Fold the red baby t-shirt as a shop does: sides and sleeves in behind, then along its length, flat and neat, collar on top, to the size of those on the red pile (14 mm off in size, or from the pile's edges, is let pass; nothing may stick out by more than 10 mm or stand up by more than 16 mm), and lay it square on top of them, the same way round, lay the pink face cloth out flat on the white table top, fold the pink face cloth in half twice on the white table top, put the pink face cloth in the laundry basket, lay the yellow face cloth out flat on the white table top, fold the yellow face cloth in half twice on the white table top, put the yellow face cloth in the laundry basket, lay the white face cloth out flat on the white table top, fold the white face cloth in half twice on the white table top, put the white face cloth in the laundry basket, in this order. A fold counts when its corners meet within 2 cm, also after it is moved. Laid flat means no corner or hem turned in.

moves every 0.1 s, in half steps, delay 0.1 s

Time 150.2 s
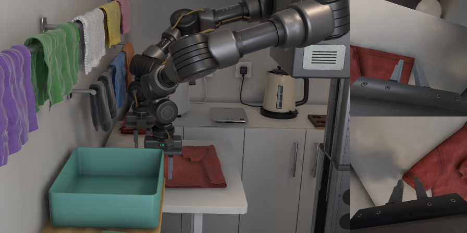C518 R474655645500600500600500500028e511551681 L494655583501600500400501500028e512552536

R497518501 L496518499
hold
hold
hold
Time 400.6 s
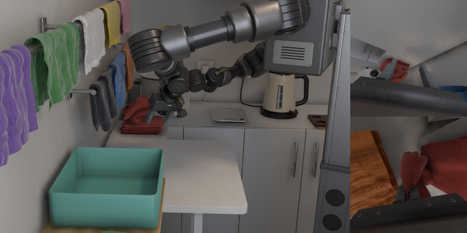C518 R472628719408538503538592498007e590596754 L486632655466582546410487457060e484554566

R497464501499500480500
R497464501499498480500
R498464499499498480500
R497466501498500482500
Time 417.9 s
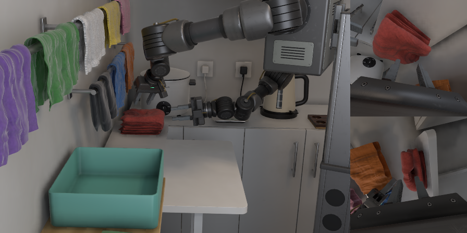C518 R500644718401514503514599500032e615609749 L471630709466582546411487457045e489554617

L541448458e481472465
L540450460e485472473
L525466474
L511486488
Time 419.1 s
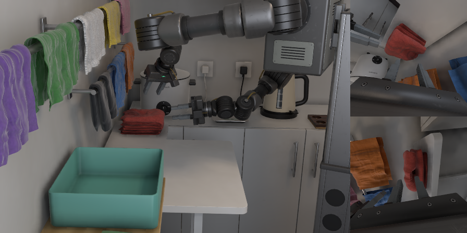C518 R500643718401513504513598515032e614608750 L480617699466582546411487457045e485548609

R500488500539496500500
R500486500538496502500
R498488499538494502500
R498488499538494502500
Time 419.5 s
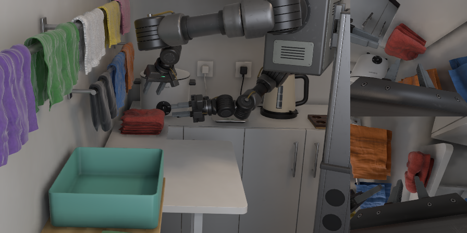C518 R500641718401511504512591540032e612607752 L480617699466582546411487457045e485548609

R500488500539496500500
R500488500539496500500
R498488499538496502500
R494490498538496502500
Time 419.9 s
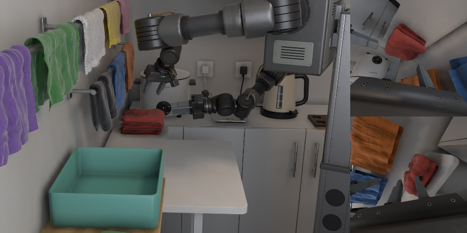C518 R500638718401510503510577562032e611605753 L480618699466582546411487457045e485548609

R491494499538496502503
R487494501539498500500
R487496501539498500504
R487496498538498502500e477494501
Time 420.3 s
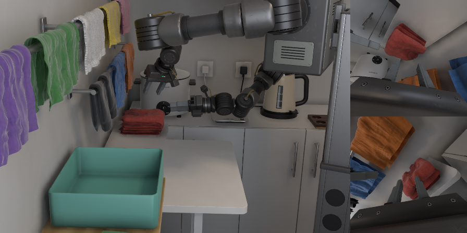C518 R498637718400508503507559581035e608604754 L480617699466582546411487457045e485548609

R488496499538498502500
R488494499538498502500
R487494501539498500503
R488496499539496500500
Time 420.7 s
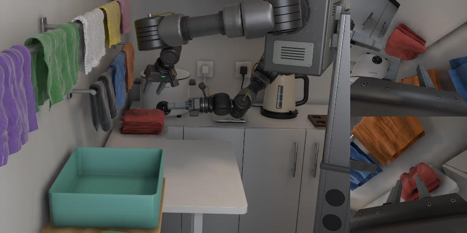C518 R496636718400506504506536593036e604603754 L480617699466582546411487457045e485548609

R487496498540496501500
R487496498539498503500
R484498499535498502500
R466500500522498500500
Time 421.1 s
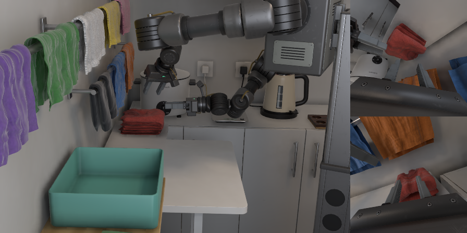C518 R493635718400504503504510599039e601602753 L480617699466582546411487457045e485548609

R444500503510500500500
R431502501
R434506500
R456518501
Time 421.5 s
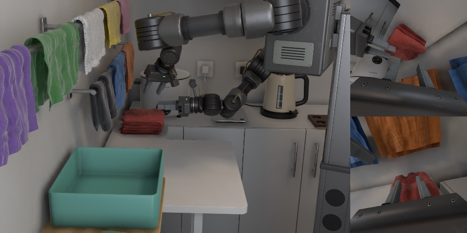C518 R484635718400503503503500600039e594602750 L480617699466582546411487457045e485548609

R483534500
R502544501
R504542501
R502528501
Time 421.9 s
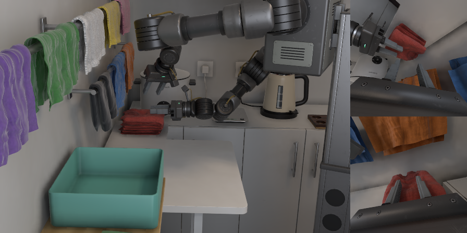C518 R478641718400504503503500600039e590604744 L480618699466582546411487457045e485548609

hold
hold
hold
hold
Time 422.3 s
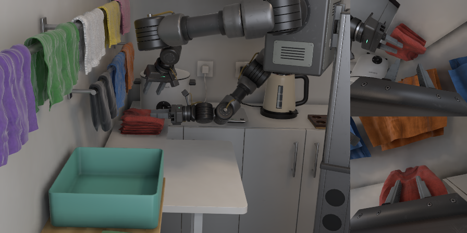C518 R478644718400504503503500600039e590605742 L480617699466582546411487457045e485548609

hold
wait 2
R500502500
R500506500
R500510500
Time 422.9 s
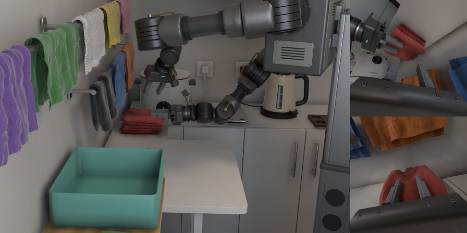C518 R479644718400504503503500600039e590605742 L480617699466582546411487457045e485548609

R501512498
R501514498
R498514499
R498514499
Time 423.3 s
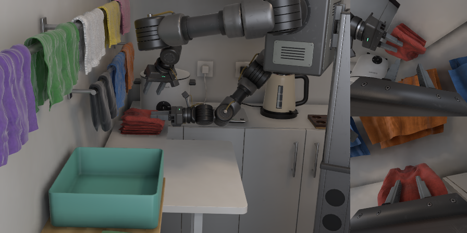C518 R479647718400504503503500600039e590606740 L480617699466582546411487457045e485548609

R500514500
R502514501
R500514500
R500514500
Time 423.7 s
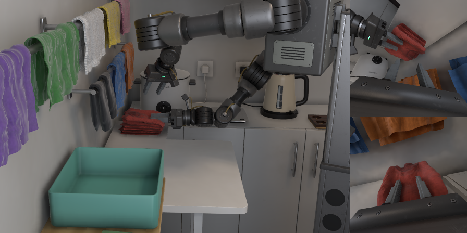C518 R479649718400503503503500600039e590607737 L480617699466582546411487457045e485548609

R500516500
R500516500
R500500500500500500500
hold
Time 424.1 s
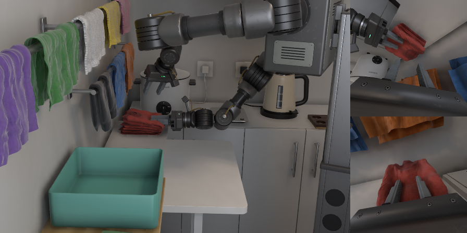C518 R479651718400503503503500600039e590608735 L480617699466582546411487457045e485548609

hold
hold
hold
hold
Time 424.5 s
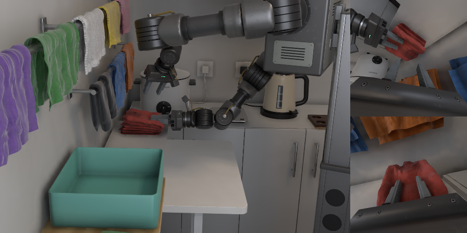C518 R479650718400503503503500600039e590608736 L480617699466582546411487457045e485548609

hold
R500488500
R499472502
R499462502
R500460500
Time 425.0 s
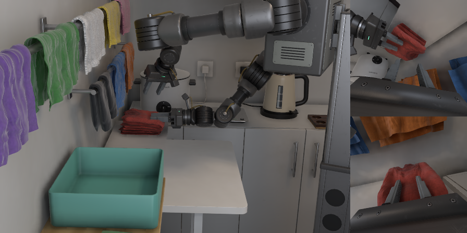C518 R478647718400503503503500600039e590607738 L480617699466582546411487457045e485548609

R500460500
R500462500500500500516
R500474500
hold
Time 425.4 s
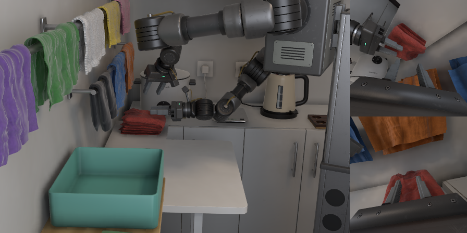C518 R479640718400503503503500600046e591604744 L480617699466582546411487457045e485548609

hold
R499500502500500500515
hold
R500498500
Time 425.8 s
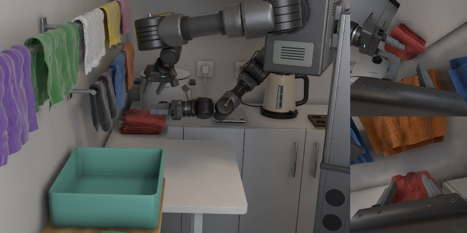C518 R478639718400503503503500600070e591603745 L480617699466582546411487457045e485548609

hold
R500498500500500500515
hold
hold
hold
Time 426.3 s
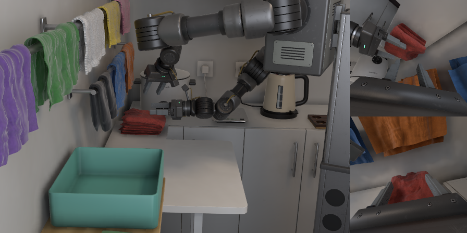C518 R478639718400503503503500600085e591603745 L480617699466582546411487457045e485548609

R500500500500500500515
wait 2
R501498498
R501500498
R500514500
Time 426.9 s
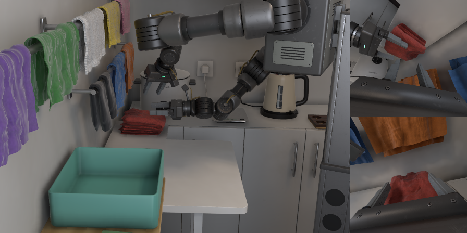C518 R478639718400503503503500600100e591603745 L480617699466582546411487457045e485548609

R500530500
R500540500
R501540498
R501526498
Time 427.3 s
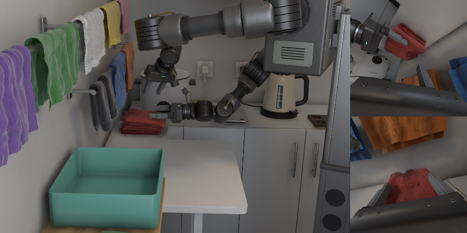C518 R478643718400503503503500600100e591605742 L480617699466582546411487457045e485548609

hold
hold
hold
hold
hold
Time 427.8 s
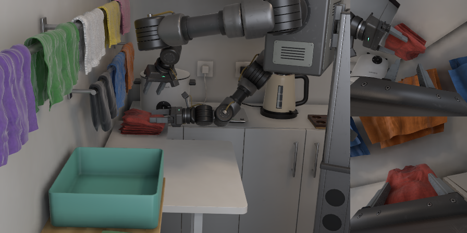C518 R478647718400503503503500600100e590606739 L480617699466582546411487457045e485548609

hold
R502502501
R502506501
R502510501
R500512500
R500512500
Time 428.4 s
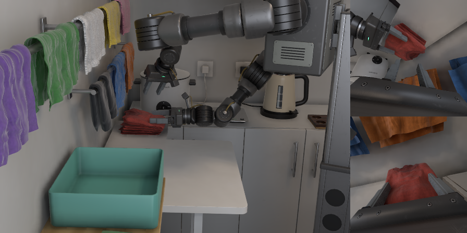C518 R479648718400503503503500600100e590607739 L480617699466582546411487457045e485548609

R500514500
R501514498
R500514500
R500514500
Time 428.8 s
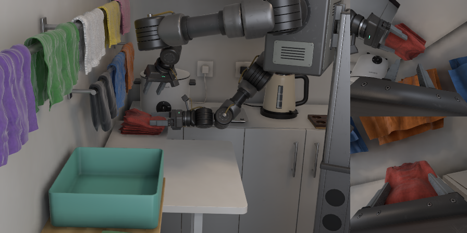C518 R479650718400503503503500600100e590608736 L480617699466582546411487457045e485548609

R502514501
R502516501
hold
R500498500
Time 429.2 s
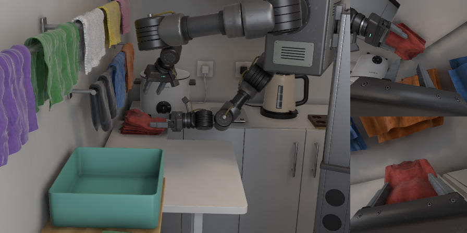C518 R479652719400503503503500600100e590608734 L480617699466582546411487457045e485548609

hold
R500500500
hold
hold
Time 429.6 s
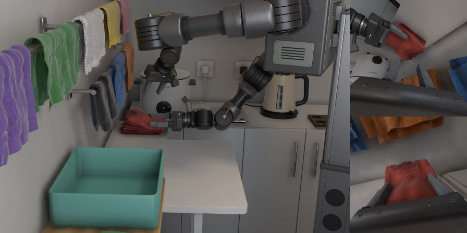C518 R479651719400503503503500600100e590608735 L480617699466582546411487457045e485548609

hold
hold
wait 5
R500500500
R500486500
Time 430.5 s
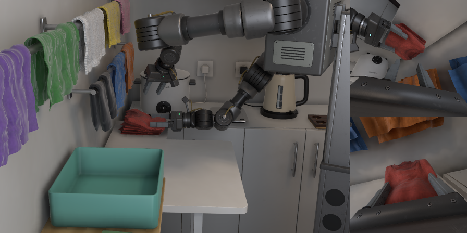C518 R479651718400503503503500600100e590608735 L480617699466582546411487457045e485548609

R500470500
R500460500
R500456500
R500454500
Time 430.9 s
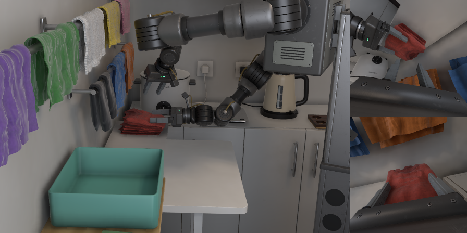C518 R479646718400504503503500600100e591606739 L480618699466582546411487457045e485548609

R500452500
R500454500
R500458500
R500472500
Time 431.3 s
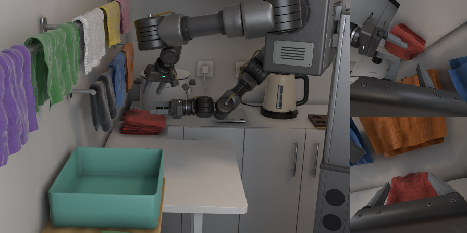C518 R479637718400504503503500600100e591603746 L480617699466582546411487457045e485548609

hold
hold
hold
R490502500501500488500 L501500488
R483502500499500477500 L503500478
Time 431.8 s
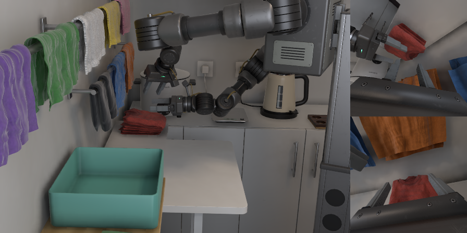C518 R479635718400504503503500600100e592602748 L480617699466582546411487457045e485548609

R479500502499498470500 L503500471
R481500499499498470500 L502500470
R480500501501500471500 L501500471
R480502501499500470500 L502500472
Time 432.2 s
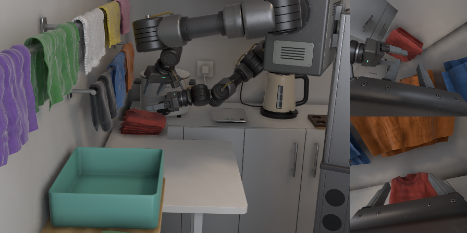C518 R475635718403523503503500600100e589597753 L480617693466582546411487457045e483548604

R481500499499500470500 L502500472
R482502502499500470500 L502500472
R477506498499498470500 L501500481
R470512501499498470500 L501500491
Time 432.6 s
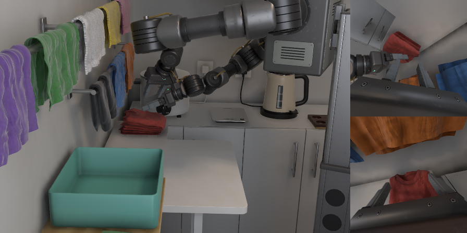C518 R471635719409541503503500600100e584591756 L481617688466582546411487457045e482548599

R468516500499500470500
R469518503499500470497
R467516502499500470500
R472518502501500471500
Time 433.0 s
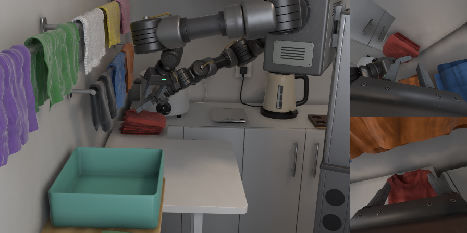C518 R464638719419558502503500600097e576586754 L481618688466582546411487457045e482548598

R482520497499500480500
R494522498
R503526499
R503524502
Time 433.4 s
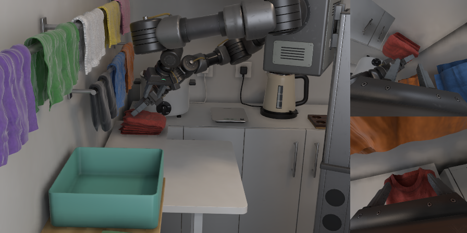C518 R461642719426567502503500600097e569583749 L481618688466582546411487457045e482548599

R497518501
R493512500
R491508499
R493508500
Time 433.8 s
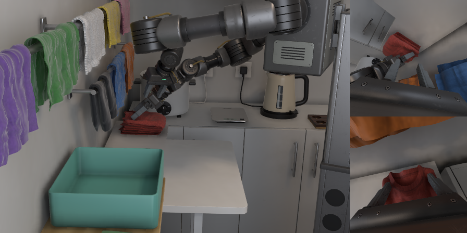C518 R461646719426567502503500600097e569584747 L481617688466582546411487457045e482548599

R493506500
R494506501
hold
R497502501
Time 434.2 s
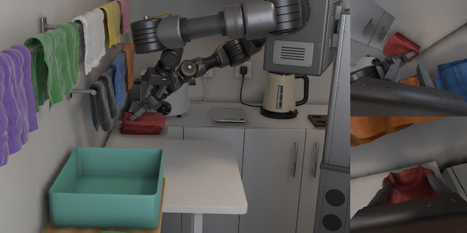C518 R459647719426567502503500600097e567584746 L481617688466582546411487457045e482548598

hold
hold
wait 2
R500502500
R500506500
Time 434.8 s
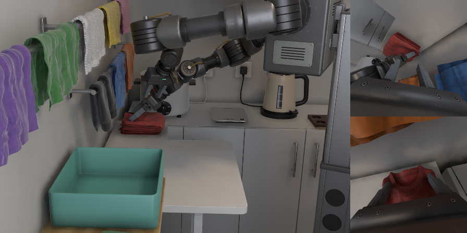C518 R459647719426567502503500600097e567584745 L481617688466582546411487457045e482548598

R498510499
R498510499
R498510499
R500510500
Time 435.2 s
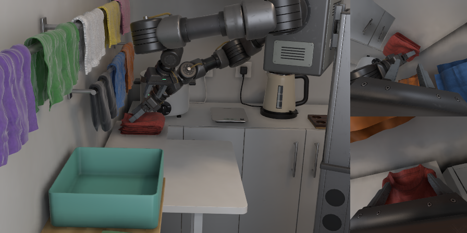C518 R459649719426567502503500600097e567585744 L481617688466582546411487457045e482548598

R500510500
R499510502
R497512501
R497512501
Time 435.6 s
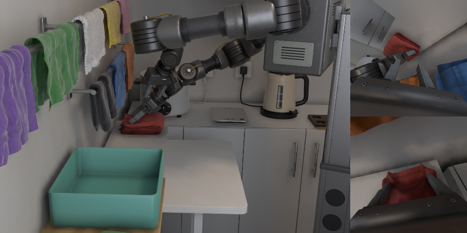C518 R459651719426567502503500600097e567585744 L481617688466582546411487457045e482548598

R498512499
R500512500
R500512500
hold
